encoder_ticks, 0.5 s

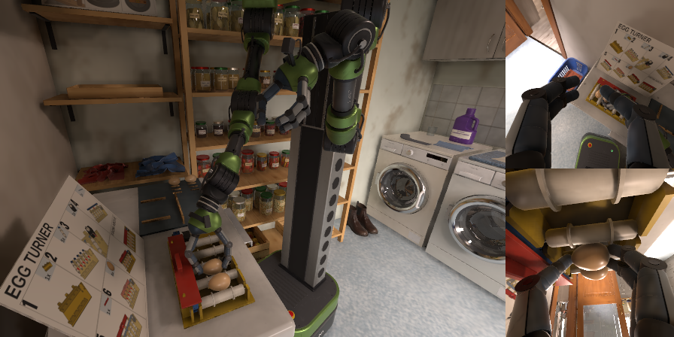R joints -37 33 33 -43 -26 -80, 612 183 903, 16 49 -86, -95 33 1, 48, tips 0 -33 145, 12 33 146, -12 30 147. L joints 23 7 139 51 -104 92, 531 302 1299, 69 12 -71, 18 -98 0, 29, tips 0 24 146, 12 -23 146, -12 -23 147. Torso joints 822. Base. Camera 879 625 1388, -63 -68 -37, -74 67 2
1632,2419,2428,1555,1750,1138,48,0,-33,145,12,33,146,-12,30,147,2314,2127,3630,2624,865,3096,29,0,24,146,12,-23,146,-12,-23,147,822,0,0,2048

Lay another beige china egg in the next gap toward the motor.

1634,2416,2432,1561,1750,1131,53,0,-36,146,12,35,146,-12,33,147,2313,2128,3630,2623,865,3096,30,0,23,146,12,-23,146,-12,-22,146,822,0,0,2048
